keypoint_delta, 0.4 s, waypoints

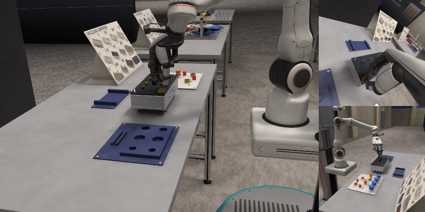R -5 335 1112, 0 100 0, -38 0 92, 32, tips 21 40 176, 34 93 178, 9 93 178, -14 57 94, -30 56 83. Base. Camera 468, -1 37 93, 100 4 0

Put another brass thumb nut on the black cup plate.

R550495651511500511492501490t500500500i500500500m500501500r500501499l500500501 B500500500
